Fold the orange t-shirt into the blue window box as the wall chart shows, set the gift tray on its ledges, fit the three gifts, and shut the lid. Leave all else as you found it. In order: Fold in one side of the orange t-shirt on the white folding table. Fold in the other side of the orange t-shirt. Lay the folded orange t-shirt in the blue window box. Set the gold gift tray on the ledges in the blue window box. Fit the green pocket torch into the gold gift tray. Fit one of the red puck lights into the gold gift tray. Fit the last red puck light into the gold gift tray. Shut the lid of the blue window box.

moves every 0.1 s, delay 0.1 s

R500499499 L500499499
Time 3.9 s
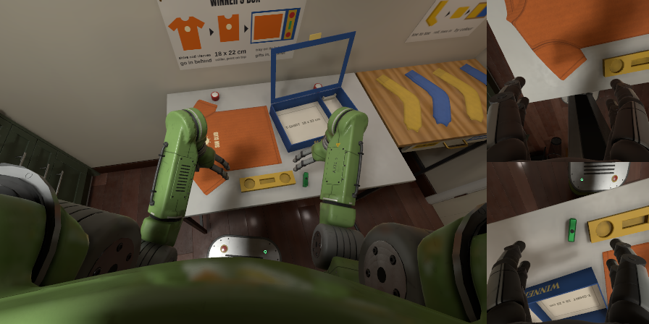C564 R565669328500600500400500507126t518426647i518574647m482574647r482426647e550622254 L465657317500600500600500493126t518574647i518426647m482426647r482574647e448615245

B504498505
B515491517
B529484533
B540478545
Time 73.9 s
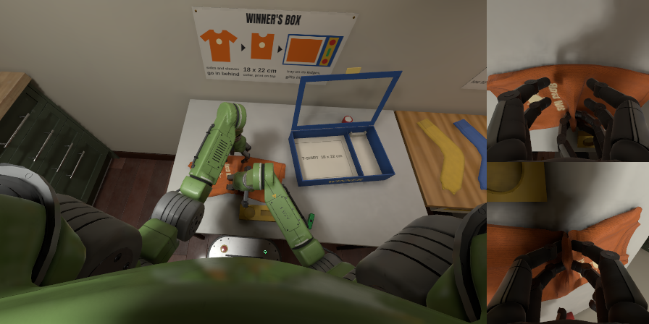C564 R490692317464591523407463499003t519490644i518510645m482510644r482491644e550644237 L489682343500600500600500493055t518536647i518465647m482465647r482536647e459623272

L505512499
L504512499
L502512499
L501512499
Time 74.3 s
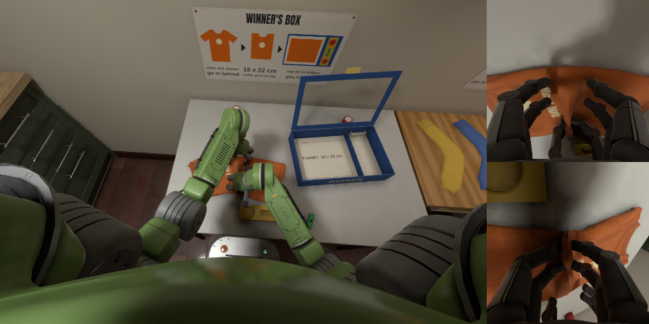C564 R490692317464591522407463499003t519490644i518510645m482510644r482491644e550644237 L491688343500600500600500492055t518536647i518465647m482465647r482536647e460625273

L501511499
L501510499
L500509499
L500508499
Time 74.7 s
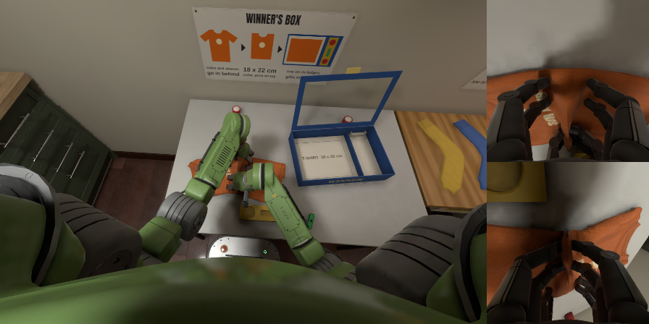C564 R490692317464591522407463499003t519490644i518510645m482510644r482491644e550644237 L492693343500600500600500492055t518536647i518465647m482465647r482536647e460626273

Rm500460471 L500507499
hold
L499503499m500499500
Lt500501500i500499500r500501500
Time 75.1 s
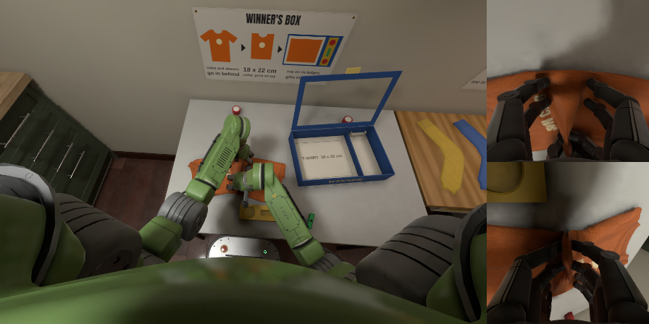C564 R490692318464591523407463499003t519490644i518510645m482510645r482491644e550644237 L492694344500600500600500493055t518535647i518464647m482465647r482535647e460627274

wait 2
Lr500501500
Lm500498500
R499500500
hold
Lt500501500
hold
Lr500502501
Lt500497500i500504500m500504500r500497500
Lt500491499i500513498m500513498r500487498
Lt500485497i500522495m500522495r500478495
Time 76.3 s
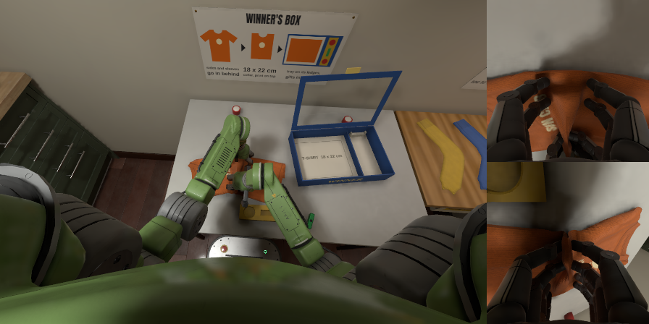C564 R489693318464591523407463499003t519490644i518510645m482510645r482491644e550644238 L492694344500600500600500493053t518535646i518465646m482465646r482535646e460627273

Lt500486497i500520495m500520495r500480495
Li500511498m500511498r500489498
Lt500497500i500502501m500502501r500497501
Lt500499501i500499502m500498502r500501502
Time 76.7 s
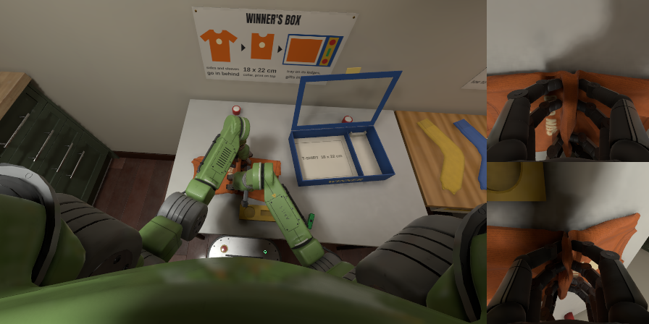C564 R489693318464591522407463499003t519490644i518510645m482510645r482491644e550644237 L492695343500600500600500492019t518520644i518484643m482484643r482516643e460627273

Lt500503502i500495502m500495503r500505502
Lt500508502i500489503m500489503r500511503
Lt500512502i500485503m500485503r500515503
Lt500511502i500486502m500486502r500514502
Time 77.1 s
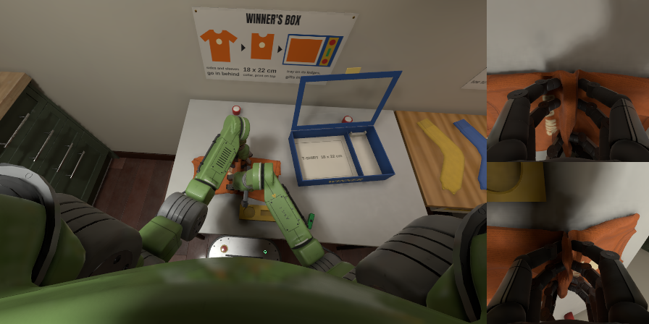C564 R489693318464591523407463499003t519490644i518510645m482510645r482491644e550644237 L492695343500600500600500492033t518526646i518477646m482477645r482523645e460627273

Lt500509501i500488501m500487501r500512501
Li500490501m500490501r500510501
Lm500492501
Lt500499500i500499501m500499501r500501501
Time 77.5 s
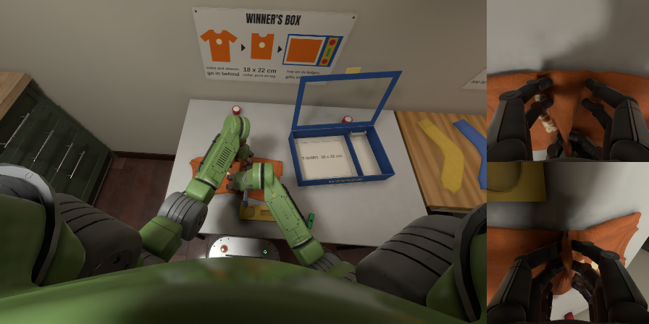C564 R489693318464591522407463499003t519490644i518510645m482510645r482491644e550644237 L492694344500600500600500492051t518534646i518466646m482467646r482534646e460627273

Lt500491499i500513498m500512498r500487498
Lt500480495i500529492m500528492r500471492
Lt500471489i500541482m500541483r500459482
Lt500479493i500528489m500528489r500472489
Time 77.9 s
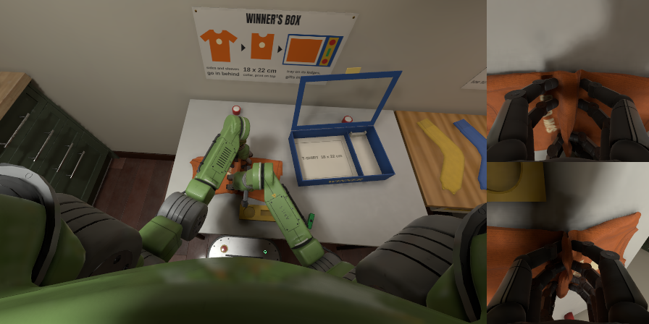C564 R489693318464591522407463499003t519490644i518510645m482510645r482491644e550644237 L492695343500600500600500492008t518515642i518491640m482490640r482510640e460627273

L500500499t500493499i500508499m500510498r500490498
Lt500497501i500503501m500506500r500493500
Lt500501502i500498503m500501502r500499502
Lt500509503i500488504m500491503r500509503
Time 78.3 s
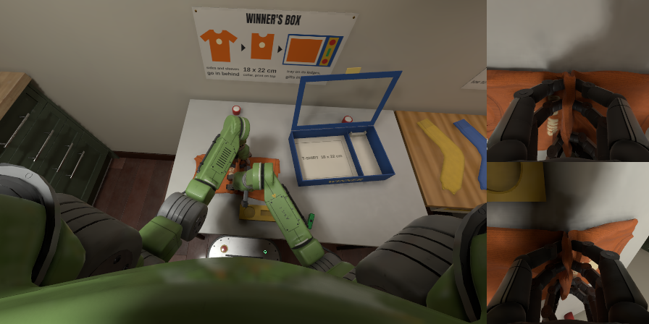C564 R489693318464591523407463499003t519490644i518510645m482510645r482491644e550644237 L492695343500600500600500492006t518514643i518491642m482489642r482511643e460627273

Lt500514503i500482505m500484504r500516504
Lt500514503i500482504m500483504r500517503
Lt500511502i500484502m500485502r500516502
Lt500508501i500488501m500488501r500512501
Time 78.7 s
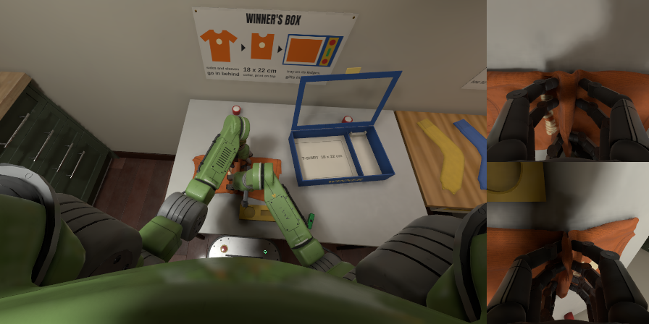C564 R489693318464591523407463499003t519490644i518510645m482510645r482491644e550644237 L492694344500600500600500492037t518527646i518475646m482475646r482526646e460627273

Li500491501m500490501r500509501
Lt500499500i500499501m500498501r500501501
Lt500490498i500514497m500514497r500486497
Lt500477493i500532489m500532489r500468489
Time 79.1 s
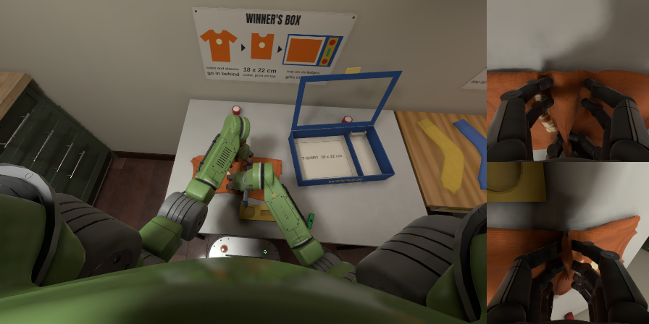C564 R489693318464591522407463499003t519490644i518510645m482510645r482491644e550644237 L492694344500600500600500492040t518528646i518472646m482472646r482528646e460627273

Lt500467486i500545477m500545477r500455477
Lt500476489i500532484m500532484r500468484
Lt500488497i500515495m500518494r500483494
Lt500492499i500510498m500513497r500487497
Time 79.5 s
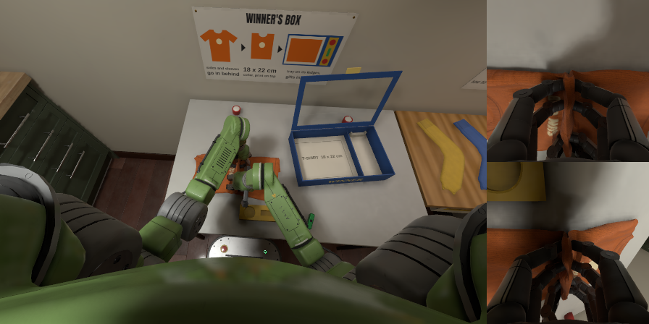C564 R489693318464591522407463499003t519490644i518510645m482510645r482491644e550644237 L492695343500600500600500492003t518511642i518492640m482490641r482510641e460627273

Lt500497500i500505500m500507499r500493499
Lt500505502i500493503m500495502r500504502
Lt500511503i500486505m500487504r500513504
Lt500512503i500484504m500486504r500514504
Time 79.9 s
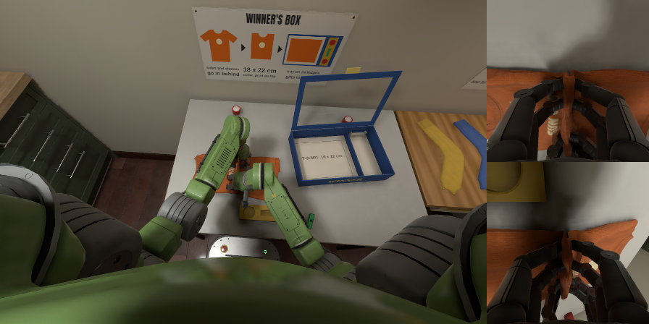C564 R489693318464591523407463499003t519490644i518510645m482510645r482491644e550644237 L492695343500600500600500492013t518516645i518487644m482486644r482514644e460627273

Lt500511502i500486503m500486503r500514503
Lt500508502i500489502m500489502r500511502
Lt500506501i500491501m500491501
Lt500500501i500499501m500498501r500501501
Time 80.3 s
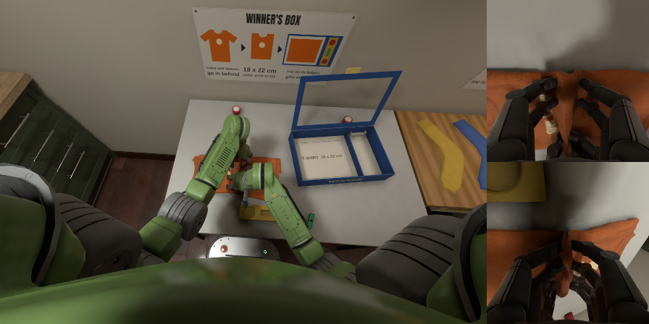C564 R489693318464591523407463499003t519490644i518510645m482510645r482491644e550644237 L492694344500600500600500492036t518526647i518474647m482475646r482525647e460627273

Lt500492498i500511497m500511497r500489497
Lt500481494i500527491m500526491r500474491
Lt500473488i500538482m500538482r500463482
Lt500481492i500526488m500526488r500475488
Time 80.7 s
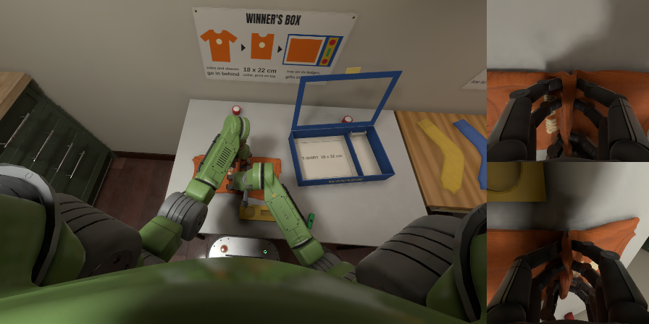C564 R489693318464591522407463499003t519490644i518510645m482510645r482491644e550644237 L492695343500600500600500492003t518512642i518492641m482490642r482510642e460627273

Lt500492498i500511497m500514496r500487496
Lt500493499i500509498m500511497r500488497
Lt500499501i500501501m500503500r500496500
Lt500507504i500488505m500491504r500509504
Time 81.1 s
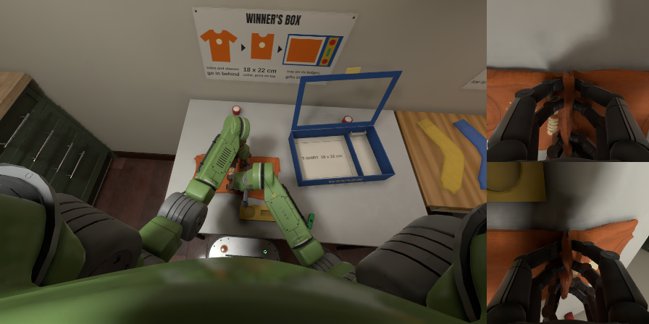C564 R489693318464591523407463499003t519490644i518510645m482510645r482491644e550644237 L492695343500600500600500492006t518513645i518491643m482489644r482511644e460627273

Lt500508503i500487505m500489504r500511504
Lt500505503i500490504m500492504r500508504
Lr500505502
Lt500497499i500504499m500504499r500496499
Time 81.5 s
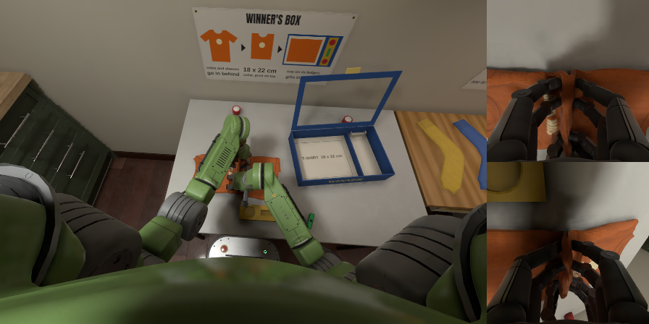C564 R489693318464591523407463499003t519490644i518510645m482510645r482491644e550644238 L492694344500600500600500492019t518517647i518482647m482483647r482517647e460627273

Lt500487495i500519493m500518493r500482493
Lt500480491i500528487m500527487r500473487
Lt500484493i500523489m500522489r500478489
Lt500485493i500521489m500522489r500478489
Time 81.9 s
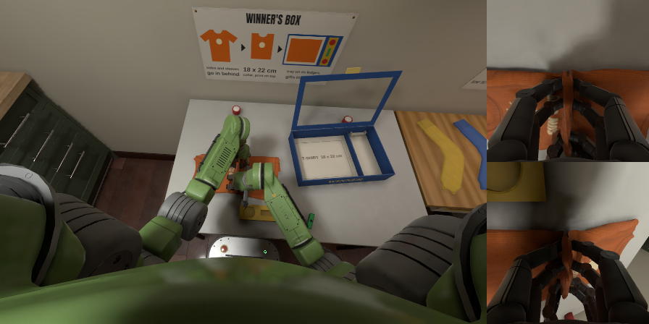C564 R489693318464591523407463499003t519490644i518510645m482510645r482491644e550644237 L492695343500600500600500492003t518510645i518491644m482490644r482510644e460627273

Lt500485493i500522489m500523489r500477489
Lt500481490i500527484m500528484r500472484
Lt500473484i500537474m500538474r500463474
Lt500472482i500538472m500539472r500461472
Li500539472m500539472
Lt500472482r500460471
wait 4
R500497499 L499493499
R500494499499499500500 L499486499
R500493499 L500485499
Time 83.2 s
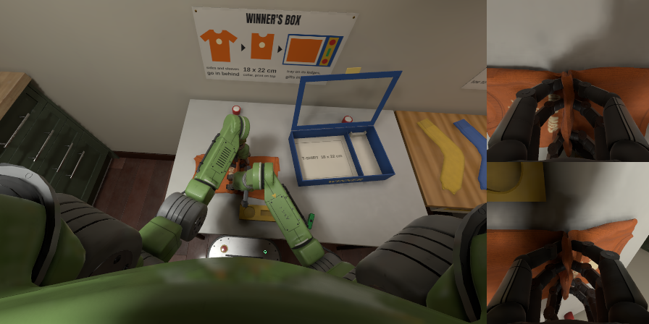C564 R489691317464591521407463499003t519490644i518510645m482510645r482491644e550644237 L491691343500600500600500492002t518509644i518491644m482490644r482510644e460626273

R500492500500500500500 L500489499
R500491499 L500490499
R500490499 L500490499
R500490499499500500500 L500489499
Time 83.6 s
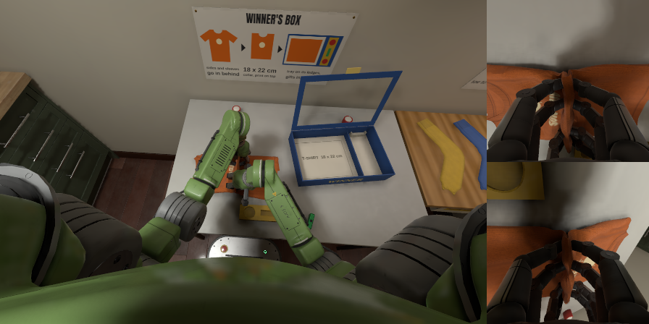C564 R489687317464591521407463499003t519490644i518510645m482510645r482491644e550644238 L491687343500600500600500492002t518509644i518491644m482490644r482510644e460625273

R500489499 L500489500
R500488500 L500489499
R500488499 L500488499
R500487499499500500500 L500487499
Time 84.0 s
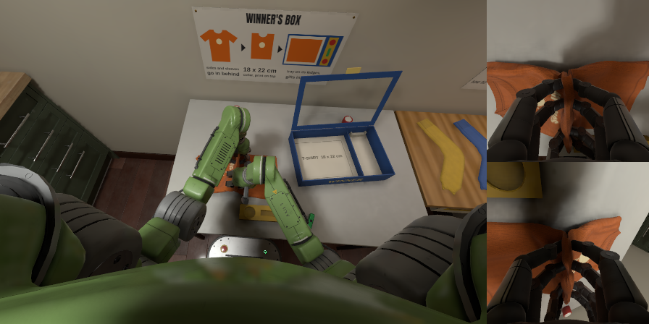C564 R489682317464591521407463500003t519490644i518510645m482510645r482491644e549644239 L491682343500600500600500493002t518509644i518491644m482490644r482510644e460623273

R500486499 L500486499
R500485500 L501485499
R501484500499500500500 L501484500
R501484500 L501484500
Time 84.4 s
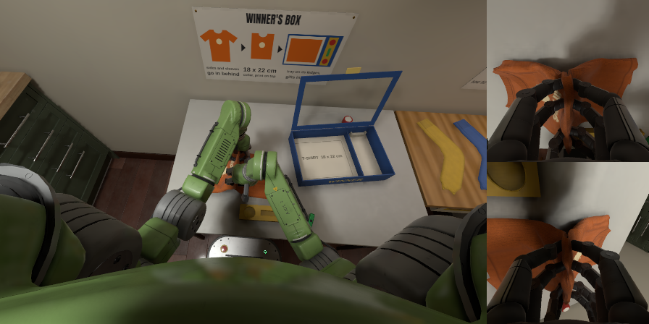C564 R490676318464591519407464500003t519490644i518510645m482510645r482491644e548643241 L492676343500600500600500492002t518509644i518491644m482490644r482510644e460621273

R501484500 L501483500
R501484500 L501483500
R501484500 L501484499
R501484500 L501484500
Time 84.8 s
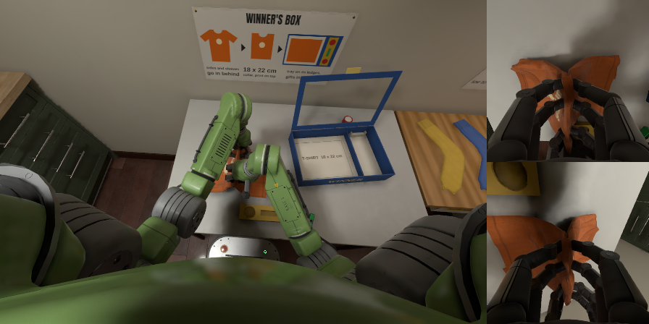C564 R490669318464591519407464500003t519490644i518510645m482510645r482491644e546643244 L492669343500600500600500492002t518509644i518491644m482490644r482510644e460618274

R501484500 L501484500500499500500
R502484501500499501500 L501483501
R502484501500498501500 L501484501500499501500
R503484501500498500500 L502484501500498501500
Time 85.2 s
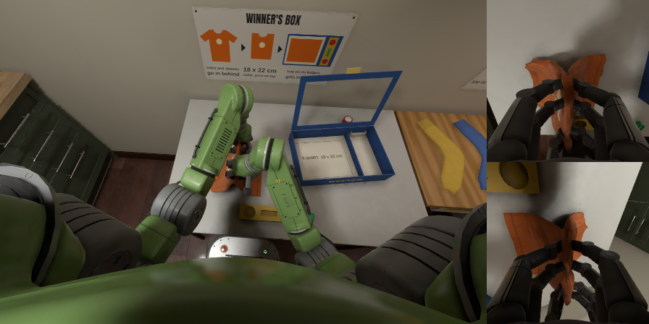C564 R491662319463591519407463499003t519490644i518510645m482510645r482491644e545642246 L493662344500600500600500494002t518509644i518491644m482490644r482510644e461615275

R504483502500498500500 L502484502500498500500
R504484502500498500500 L503484502500498500500
R504486502500498500500 L503485502500498500500
R504487502500498500500 L503485502500498500500
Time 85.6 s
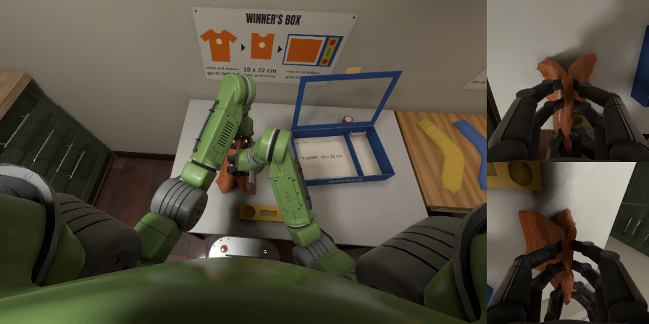C564 R493656320463591518407463496003t519490644i518510645m482510645r482491644e544640250 L494655345500600500600500497002t518509644i518491644m482490644r482510644e462611277

R505487502500498500500 L503487502500498500500
R506487502500498500500 L504487502500498500500
R507488503 L505488503500498500500
R507489503500498500500 L506489503500498500500
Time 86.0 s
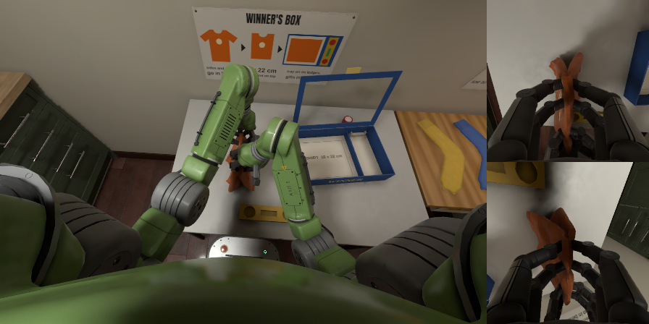C564 R495650321462591517407463494003t519490644i518510645m482510645r482491644e543638253 L496650347500600500600500500002t518509644i518491644m482490644r482510644e464608279

R508489503 L507489503500498500500
R510490504500498499500 L507489503500498500500
R510490504500497499500 L507489504500498500500
R510491504500498500500 L508490504500498500500
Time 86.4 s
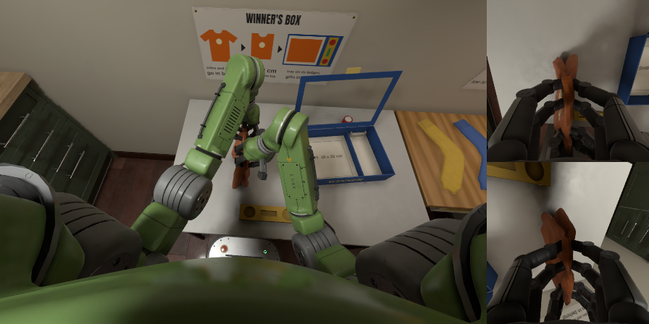C564 R499646323462591515407464491003t519490644i518510645m482510645r482491644e543635255 L499646349500600500600500503002t518509644i518491644m482490644r482510644e466604282

R510492504500498500500 L509491504500498500500
R506494502
L501498500
hold
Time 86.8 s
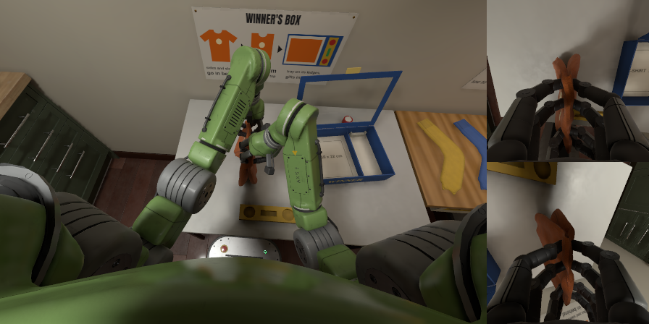C564 R502644324462591514408463489003t519490644i518510645m482510645r482491644e543633256 L501644350500600500600501505002t518509644i518491644m482490644r482510644e467603284

hold
hold
hold
L499500499
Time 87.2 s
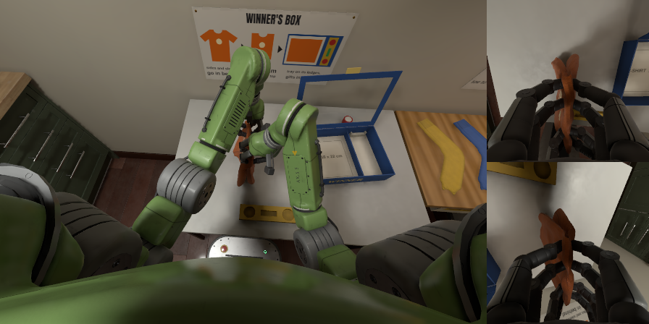C564 R502644324462591514408464489003t519490644i518510645m482510645r482491644e543633256 L501644350500600500600500505002t518509644i518491644m482490644r482510644e467603284

hold
hold
hold
hold
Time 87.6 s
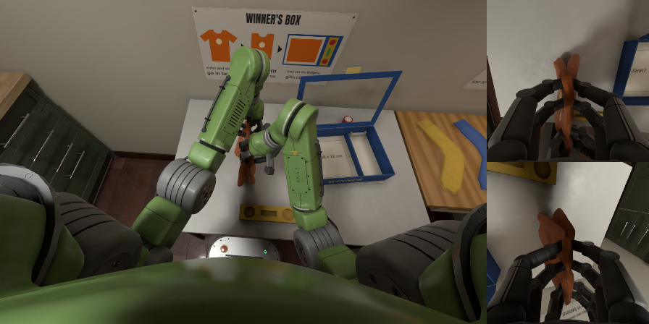C564 R502644324462591514408464489003t519490644i518510645m482510645r482491644e543633256 L501644350500600500600500505002t518509644i518491644m482490644r482510644e467603284

hold
hold
hold
hold
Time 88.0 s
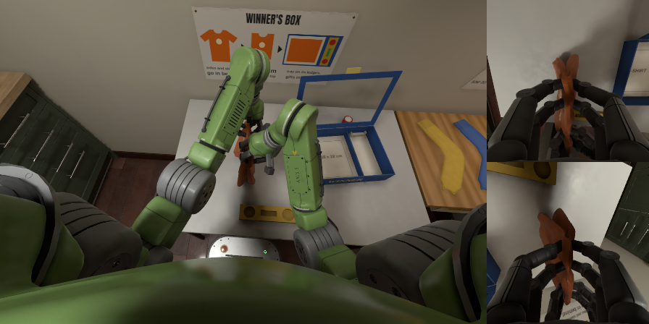C564 R502644324462591514408464489003t519490644i518510645m482510645r482491644e543633256 L501644350500600500600500505002t518509644i518491644m482490644r482510644e467603284

hold
hold
hold
hold
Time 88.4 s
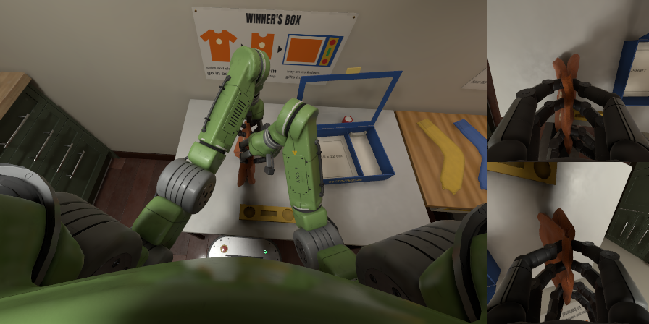C564 R502644324462591514408464489003t519490644i518510645m482510645r482491644e543633256 L501644350500600500600500505002t518509644i518491644m482490644r482510644e467603284

hold
hold
R502504502e502498498 L501504502500499500500
R505509504500499501500e502499497 L504508504
R506510505 L505510504
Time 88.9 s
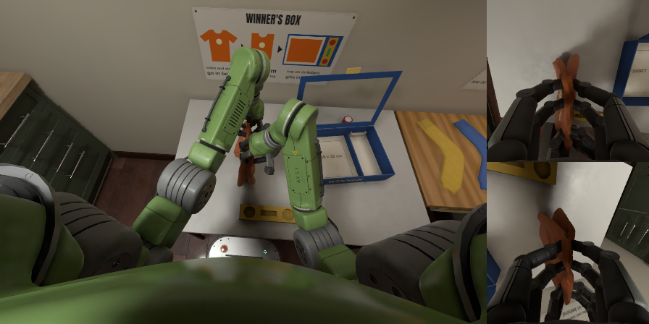C564 R503646326462591514408463489003t519490644i518510645m482510645r482491644e544633256 L502646351500600500600500505002t518509644i518491644m482490644r482510644e468604285

R506510504501499500500 L505510504501499499500
R506509504 L505509503
R506509503500499500500 L506508503500499500500
R507508502 L506508502
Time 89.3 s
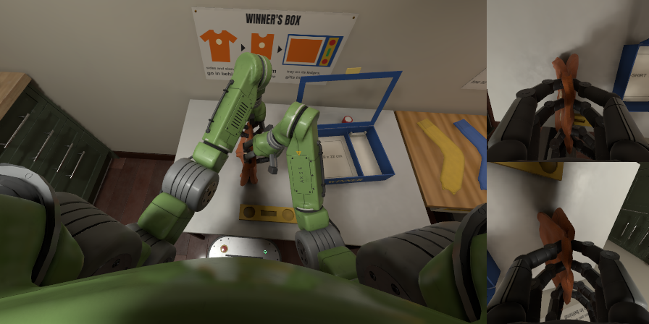C564 R505650327461591514408463487003t519490644i518510645m482510645r482491644e544634255 L504650353500600500600500506002t518509644i518491644m482490644r482510644e469606287

R508508502 L506508502
R508508501501499500500 L507508501501499500500
R508508501 L508507501
R508507501500499500500 L508507500
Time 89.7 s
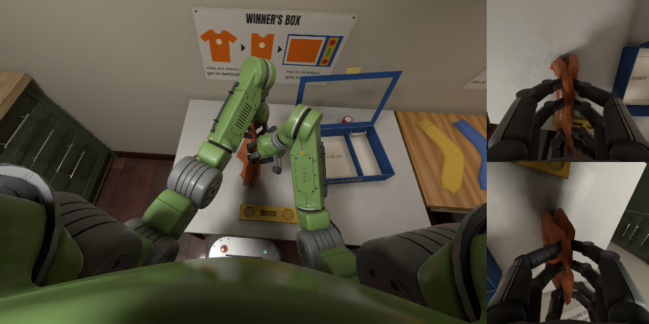C564 R509654329461591514408463486003t519490644i518510645m482510645r482491644e545636254 L507654354499600500600501507002t518509644i518491644m482490644r482510644e471608288

R508506500 L508506500500499499500
R508505500 L507505500
R507505500 L507505500
R507505499 L507504500
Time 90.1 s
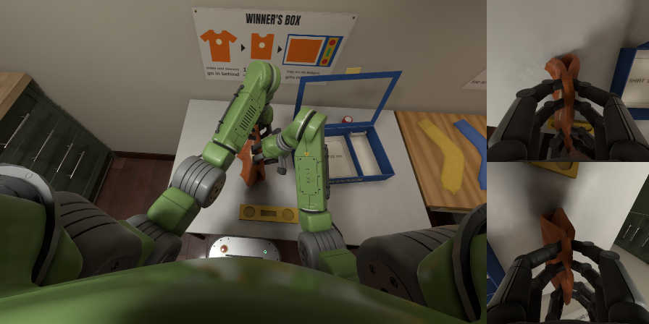C564 R513657329461591513408463486003t519490644i518510645m482510645r482491644e546636253 L510657355500600500600500508002t518509644i518491644m482490644r482510644e472609289

R508504499 L508503499m500539472
R508503499 L508504498
R507503499 L507503499
R504502499
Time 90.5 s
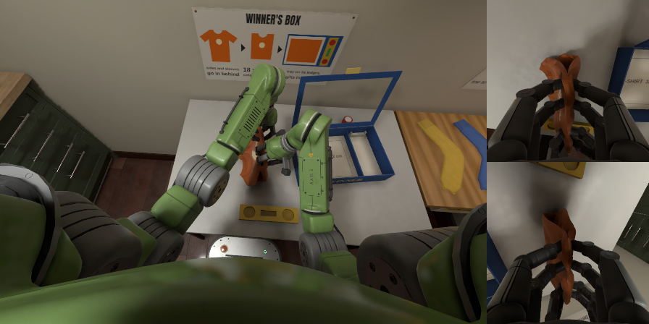C564 R516659329461591513408463486003t519490644i518510645m482510645r482491644e546636252 L514659355500600500600500508002t518509644i518491644m482490644r482510644e474610290

hold
hold
hold
L500499499
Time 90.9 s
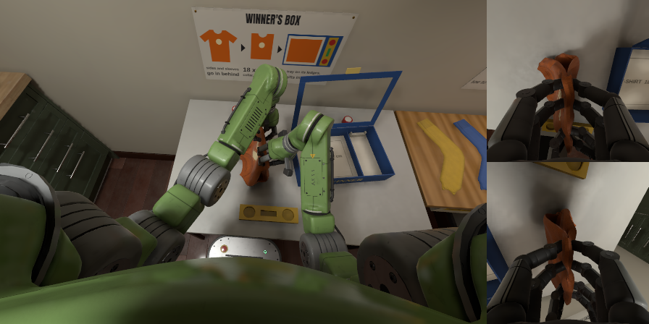C564 R517659329461591513408463486003t519490644i518510645m482510645r482491644e546636252 L515659355500600500600500508002t518509644i518491644m482490644r482510644e474610290

hold
R499499498
hold
hold
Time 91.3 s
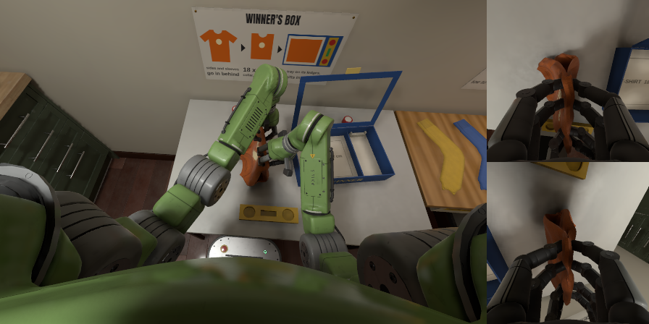C564 R517659329461591513408463486003t519490644i518510645m482510645r482491644e546636252 L515659355500600500600500508002t518509644i518491644m482490644r482510644e474610290

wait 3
B501496500
B502487500
R501499500 B504477500
L504500499500500501500 B505467500
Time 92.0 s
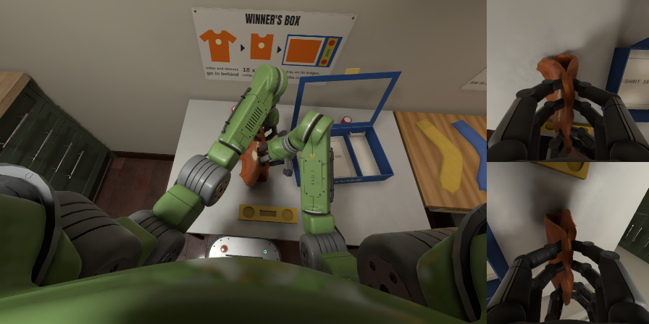C564 R518659329462591513408464486003t519490644i518510645m482510645r482491644e550636252 L516659355501600500600499508002t518509644i518491644m482490644r482510644e478610290

B506458500
B508451500
B509447500
B509444499
